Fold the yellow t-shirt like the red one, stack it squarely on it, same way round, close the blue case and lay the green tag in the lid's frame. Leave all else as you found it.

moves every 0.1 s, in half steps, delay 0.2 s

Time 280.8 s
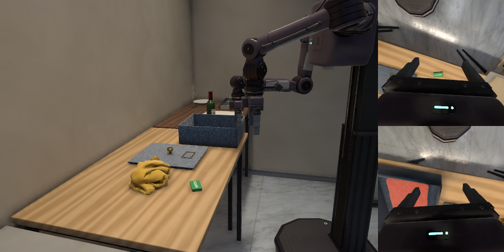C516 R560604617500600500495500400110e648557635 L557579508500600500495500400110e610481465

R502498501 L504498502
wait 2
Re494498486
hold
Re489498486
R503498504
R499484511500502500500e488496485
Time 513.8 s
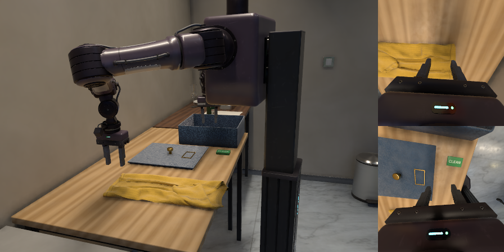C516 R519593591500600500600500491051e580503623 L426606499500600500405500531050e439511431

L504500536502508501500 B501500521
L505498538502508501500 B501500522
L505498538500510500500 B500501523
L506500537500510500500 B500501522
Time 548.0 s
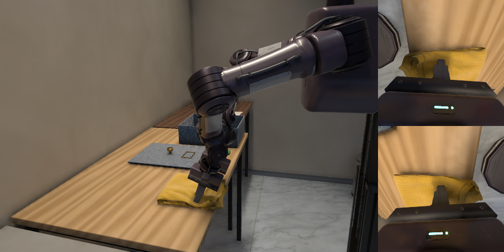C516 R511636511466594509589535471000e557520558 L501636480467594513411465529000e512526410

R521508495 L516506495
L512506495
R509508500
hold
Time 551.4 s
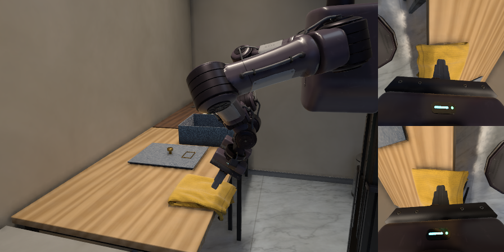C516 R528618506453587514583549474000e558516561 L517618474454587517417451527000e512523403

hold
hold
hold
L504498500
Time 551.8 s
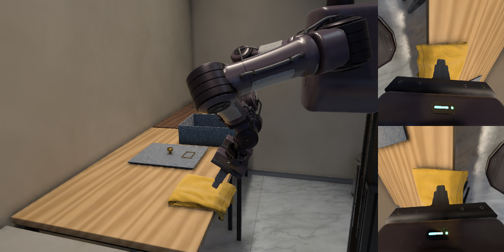C516 R528619506453587514583549473000e558517561 L517618474454587517417451527000e512523404

L504500500
hold
hold
hold
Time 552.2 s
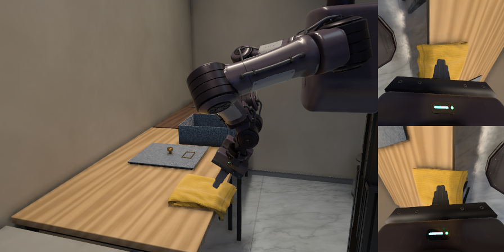C516 R528619506453587514583549474000e558517561 L517618474454587517417451527000e512523404

Le503506495
Le510522480
L503498499e516536468
Le519540467
Le520536470
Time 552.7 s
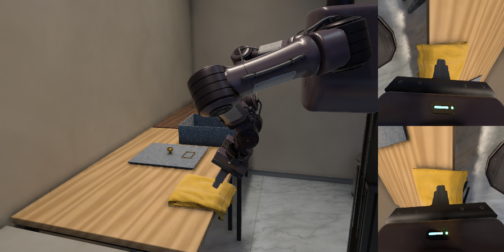C516 R528619506453587514583549474000e558516561 L517618474454587517417451527000e514528400

Re512516515
Re528538528
R504500502e535546529
Re537546525
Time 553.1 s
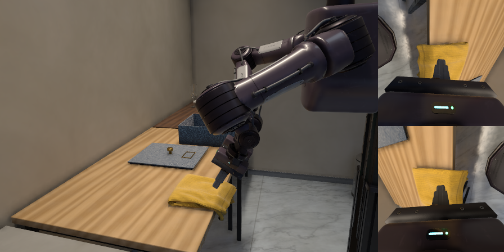C516 R528619506453587514583549474000e561521564 L517618473454587517417451527000e516532396

Re539548524
R504498497499500502540e539544520 L505498498502500501540
R513494496502500505540e526530511 L514494494502500505540
R527490491504500511540 L525492490504500511540
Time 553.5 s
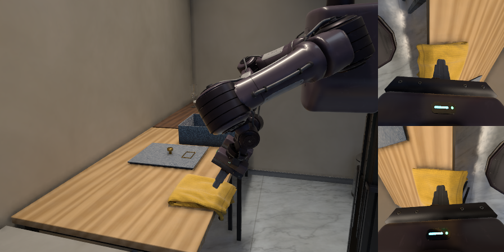C516 R528619506453587514583549473000e569531569 L517618474454587517417451527000e516532396

R536490487504500515540 L537492489504500513540
R539492486504500515540 L538492488504498513540
R538492488505500516540 L539492486505500516540
R538494488505500516540 L539494486506500519538
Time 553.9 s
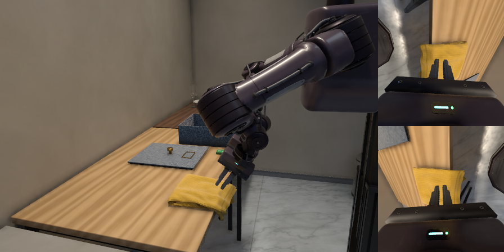C516 R534617504446583516579556475022e572536568 L523617472447583519421444525025e518536395

R538498488504500518500 L538496488506500519500
R538500488506500519500e501528480 L539500489506500519500e506524528
R538510488506500519500 L537512489506500519500
R538522488506500519500 L537524489506500519500
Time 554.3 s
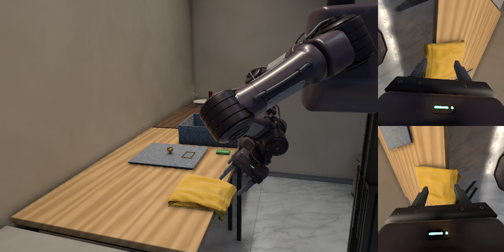C516 R541616502436574518571567477069e575543565 L531616469437574523429433523070e519539399

R532530489508500520500 L530530490506500519500
R524534492506500519500 L524534492504500518500
R513532496504500518500e488522458 L513532496505500516500
R505528498504500515500 L507530499504500513500
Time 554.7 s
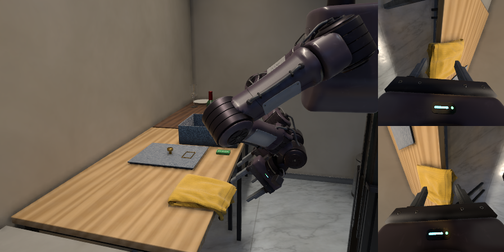C516 R549622499426563522560577481069e571548556 L538622467427563526440422519070e521545411

R503528499504500511500 L502526501503500513500
R500526500504500509500 L501524498504500511500
R500522500504500509500 L501522498502500510500
R500518500503500508500 L500518500503500508500
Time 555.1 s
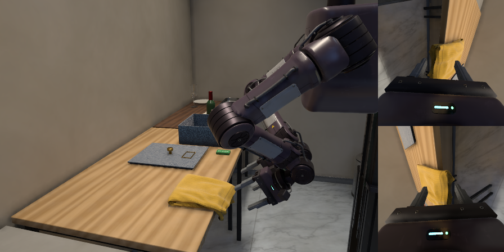C516 R550628499419554524552584483069e570552548 L539628466421554528449416516070e524549418

L500510500
hold
R503500499
hold
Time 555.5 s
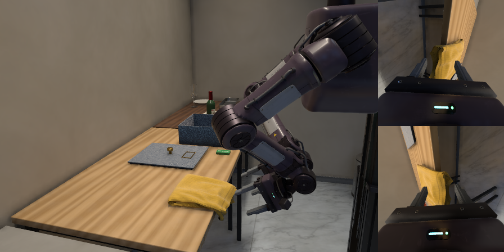C516 R549631499417550524548587484069e569553545 L539631466418550529453413515070e525550421

L503500499
R503510499e503512499 L503510499e503512499
R503526499e501528498 L503526499e503528499
R500538500e498536499 L502538501e499538502
R500540500e497540501 L500540500e497540501
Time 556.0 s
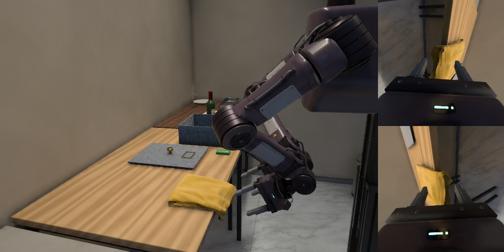C516 R550634499417551524548586484069e569556545 L539633466418550529452413515070e526553421

R500532500e499536502 L500532500e496534498
R502516501e501520503 L500516500e498520499
Re498504499 Le500504500
hold
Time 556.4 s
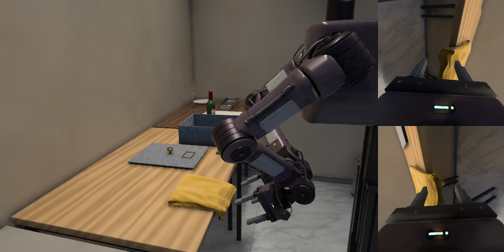C516 R549641499417550524548586484069e570564546 L539641466418550529452413515070e526560421

hold
L503500499
R501500498500500500540 L503500499500500500540
R500496500501500503540 L501498498501500503500
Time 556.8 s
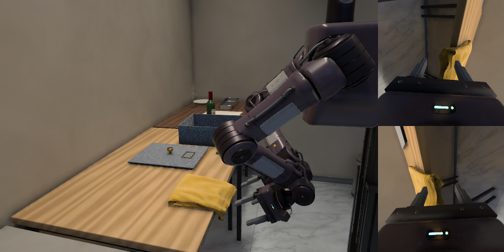C516 R549641499417550524548586484069e570564545 L539641466418550529452413515070e526560421

R499494502502502505540 L498494499502498505500
R498492504503502508540 L496492498501498507500
R496492504503500508538 L495492497503500508500
R496492504504500509500 L492492498502500510500
R493492505504500509500 L490492502502500510500
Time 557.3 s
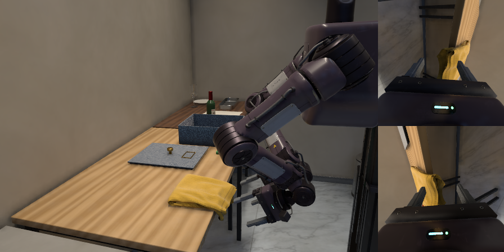C516 R549640500415546526544589485094e570564545 L538640466416547528456411514099e526561420

R490492506504500511500 L490494502504500511500
R487494507504500511500 L487494500504500511500
R486494506504502511500 L486494502504500511500
R486494506504502511500 L485494504504500511500
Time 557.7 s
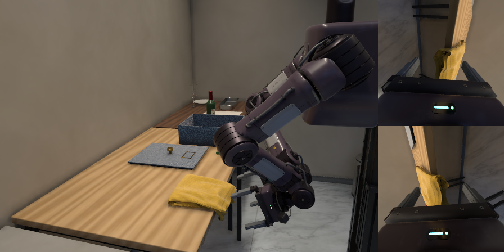C516 R546639501412539527537592488110e570564544 L535639466413539529463408512110e527561421

R483496507504500511500 L482496504504500511500
R483498507503500508500 L481496506503498508500
R478498507 L479498505
R478500509 L477502506
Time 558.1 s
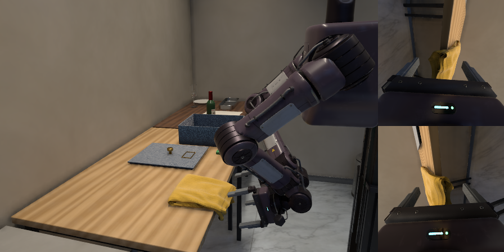C516 R542638503409532529530595490110e569564543 L531638467410532530470405510110e527561423

R476504508 L475504510
R473506509 L473506509
R471506508 L473508509
R473508509 L470506510
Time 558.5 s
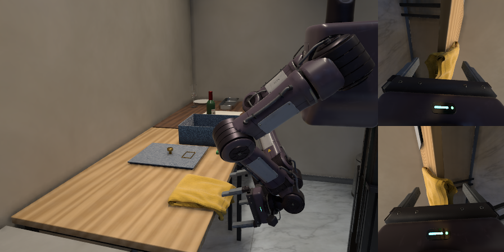C516 R537639505409531529529595490110e566562542 L526639469410531530471405509110e526559426

R472508511 L473506509
R473508509 L473508509
R476508508 L474508507
R478506507 L478506507
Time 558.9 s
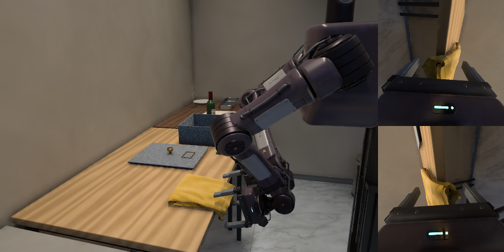C516 R530641507409531529529595490110e562559538 L519641471410531530471405509110e525556429

R486504506 L486504506
R495500502 L495500502
hold
hold
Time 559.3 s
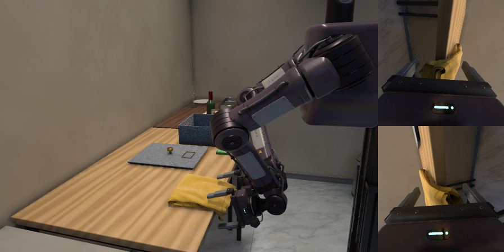C516 R526642508409531529529595490110e560557536 L514642472410531530471405509110e524555432

R505494498502500501491 L505496498500500500491
R508492497 L507492499
R508490497 L510488498500502500500
R509486496 L511488496
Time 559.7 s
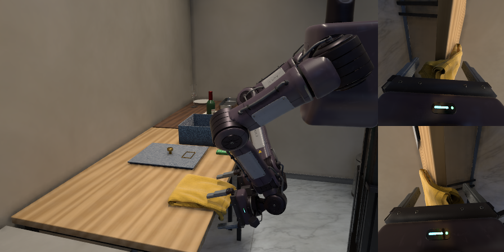C516 R526641508409530529529595491110e561557537 L515642472410531529470405509110e524555431

R511486496500500500491 L511488496499500502491
R511488496 L511486496
R511488496500498500491 L510488498500500500491
R508490497 L508490497
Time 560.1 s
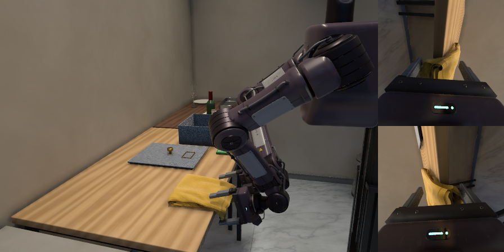C516 R528639507409531529529595491092e562557540 L517639472410531530471405510092e523554429

R504494500499500502492 L505494498500502500492
hold
R503498499500500500500
hold
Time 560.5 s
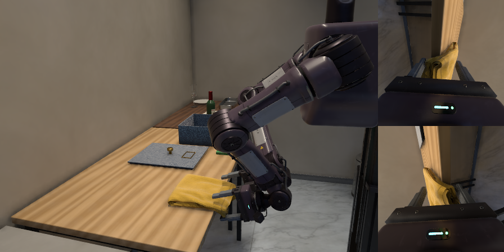C516 R529638507409531528529595491075e562557541 L518638471410531531471405510075e523554428

hold
hold
R503498499500500500491 L503498499502500501491
R506498496 L505496498
R509496496 L509496496500498500500
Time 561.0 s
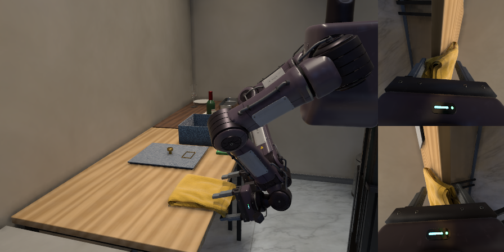C516 R530637507409531528529595491075e562557541 L518638471410531531471405510075e523554428

R511496496 L511496496
R513496497 L511496496500500500491
R513496497500500500491 L510496498501500503491
R511496496 L508496497501500503491
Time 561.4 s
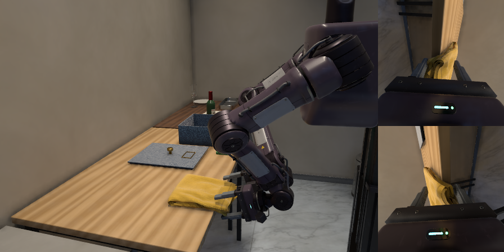C516 R531637506409531528529595491066e563558542 L520637471410531530470405510062e523555427

R508498497500500500491 L506496496500500500491
R504498497 L504496497500500500491
R501498498500500500491 L503498499500500500491
L503500499500500500491
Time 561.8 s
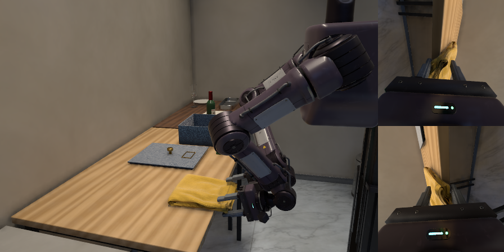C516 R533636506409531528530595491050e564559543 L521636470410530530471405509044e523556426

R502498501500500500491 L502500501500500500491
L502498501500500500491
R503498499500500500491 L503498499500500500491
R501500498 L501498498500500500491
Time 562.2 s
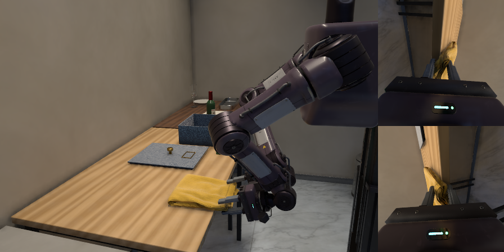C516 R533636506409531528530595491032e564559543 L521636470410531530471405509026e523556426

R501500498500500500491 L501500498500500500491
L502500501500500500492
R502498501500500500493 L502498501500500500495
L503498499500500500496
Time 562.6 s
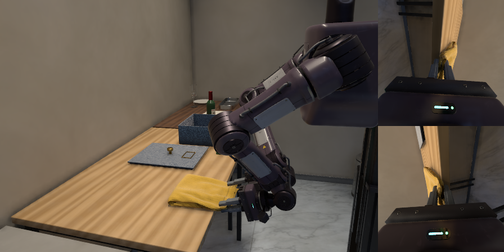C516 R533636506409531528530595491015e564559543 L521637470410531530471405509010e523556426

R503498499502500501497
hold
R503500499500500500497 L502500501500500500497
R500500500
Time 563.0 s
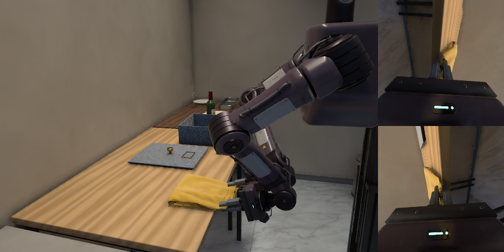C516 R533636506409531529530595491008e564559543 L521636470410530530471405509007e523555426

R500500500500500500497 L501498498500500500497
L501498498
hold
hold
hold
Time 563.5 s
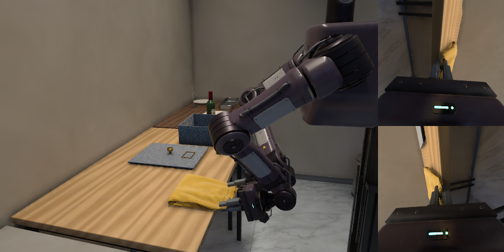C516 R533636506409531529530595491008e564559543 L521636470410530530471405509007e523555426

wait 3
Le504510493
hold
R503496499 L503498499e505510489
R503490499499500497500 L502492501499500497500
R500484500497500496500 L501486498498500495500
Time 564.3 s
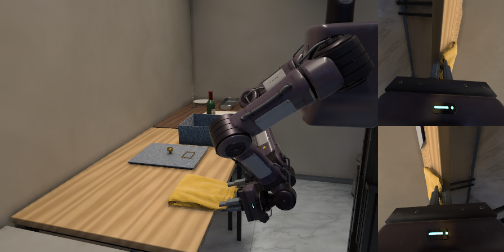C516 R533636506409531529530595491008e564559543 L521636470410530530471405509007e524558424

R499482502498500495500 L500482500498500495500
R500480500498500495500 L499480502498500495500
R500478500496500494500 L500478500498498495500
R498478504496500494500 L498478499498498495500
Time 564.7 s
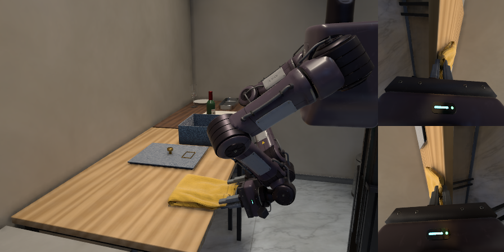C516 R533633506411535528533594489008e564556547 L521633471411535530467406511007e522555421

R496478503498500495500 L496476500498500495500
R495474502499500493500 L495474502497500492500
R493472501497500492500 L495474502497500492500
R495472502497500492500 L494472504497500492500
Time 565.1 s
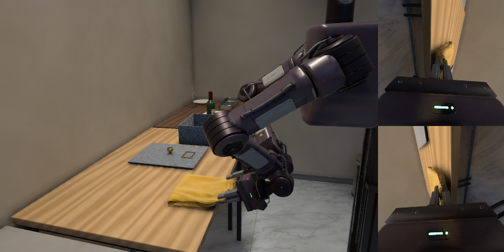C516 R531628506413540527538592488008e564553552 L520628471413540528462408512007e519552416

R495470502497500492500 L494472504497500492500
R492470503496500491500 L492470503498500490500
R489470504495500488500 L492468503497500487500
R487468504496500487500 L489468504494500486500
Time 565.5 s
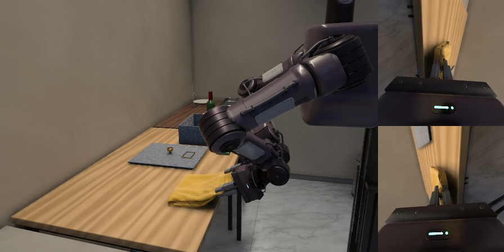C516 R530621507415547526544588485008e565549558 L518622471416546528456411514007e517547411

R487466504496500487500 L484466505494500486500
R484466505496500485500 L482466504496500485500
R481468506495500484500 L481466506496500485500
R481468506494500486500 L482468509494500486500
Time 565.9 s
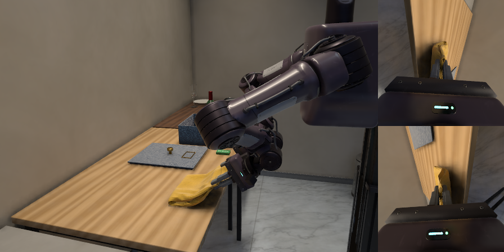C516 R526614508421556525554583483008e569545566 L514615472422556526446417517007e515542403

R479468505496500487500 L480470508494500486500
R480470503496500485500 L481470506496500485500
R480472503494500486500e550536516 L483470507496500485500e510512480
R482472504496500487500e554552505 L481472506496500487500e511518492
